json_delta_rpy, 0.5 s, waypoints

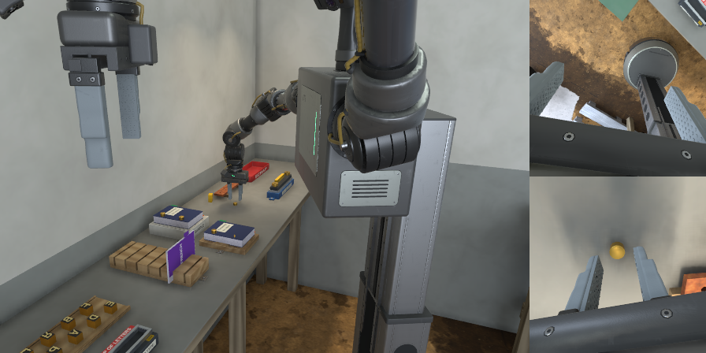R 293 -756 38, 0 0 -100, 95 -31 0, 35. L 426 444 573, 0 0 -100, 0 -100 0, 110. Base. Camera 307 857 668, -8 -95 -31, -100 8 2

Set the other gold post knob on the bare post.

{"right": {"position": {"x": -0.6, "y": 2.1, "z": -22.4}, "rotation": {"roll": -0.3, "pitch": -0.1, "yaw": -0.1}}, "left": {"position": {"x": -0.2, "y": 0.6, "z": -0.1}}}
